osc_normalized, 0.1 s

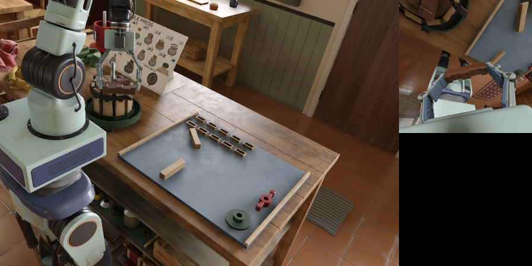R 328 116 250, -23 -26 -94, 73 -68 2, 109. Base. Camera -375 -702 830, 69 45 -56, 63 -77 15

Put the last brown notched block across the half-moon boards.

[0.009, 0.166, 0.080, 0.002, 0.007, 0.110, -0.44, 0.000, 0.000, 0.000]
